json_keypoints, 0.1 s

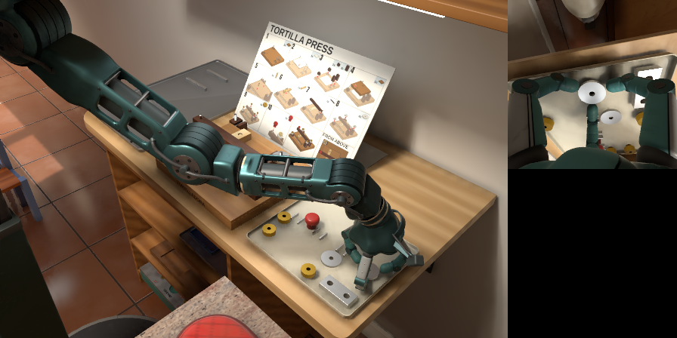R 402 -528 9, 0 0 -100, -72 70 0, 45, tips 0 -31 137, 27 15 137, -26 15 137. Base. Camera -172 -780 723, 57 55 -61, 69 -72 -1
{"arm": {"points": [402.5, -527.3, 129.3, 425.4, -550.3, 9.3, 379.0, -505.0, 9.3], "thumb": [0.0, -30.7, 136.6], "index": [26.7, 15.4, 136.6], "middle": [-26.4, 15.3, 136.7]}, "base": [0.0, 0.0, 0.000]}

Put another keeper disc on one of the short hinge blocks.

{"arm": {"points": [402.9, -527.1, 126.9, 422.5, -547.0, 6.9, 382.6, -508.0, 6.9], "thumb": [0.0, -27.7, 136.6], "index": [22.7, 12.4, 136.6], "middle": [-21.4, 12.3, 136.7]}, "base": [0.0, 0.0, -0.001]}
